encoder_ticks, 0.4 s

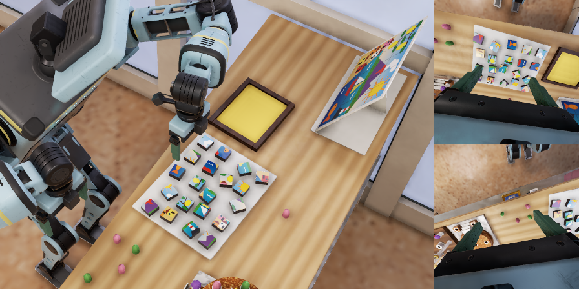R joints 152 58 -92 127 -60 100 -109, 357 -244 224, 0 0 -100, 0 100 0, 110. L joints 142 28 -90 99 -68 98 -107, 467 99 219, 0 0 -100, 0 100 0, 101. Torso joints 382. Base. Camera 1023 -700 1579, -29 50 -81, 82 57 5
3779,2711,1004,3495,1369,3188,812,110,3665,2363,1028,3176,1277,3158,830,101,382,0,0,2048

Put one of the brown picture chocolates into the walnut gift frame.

3779,2711,1004,3495,1369,3188,812,110,3593,2328,996,3173,1212,3101,846,73,382,0,0,2048
